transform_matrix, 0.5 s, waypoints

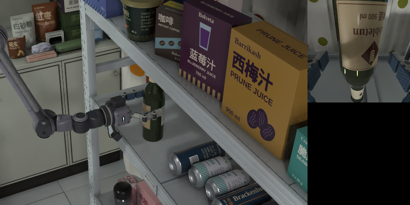R 544 -145 134, 100 0 2, 0 100 -1, 106. Camera -101 -1279 1008, 41 72 -56, 88 -48 3
matrix: 0.015 -0.004 1.000 0.544 -0.007 1.000 0.004 -0.145 -1.000 -0.007 0.015 0.134; gripper: 0.106

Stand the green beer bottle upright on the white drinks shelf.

matrix: -0.084 -0.004 0.996 0.517 -0.002 1.000 0.004 -0.145 -0.996 -0.002 -0.084 0.134
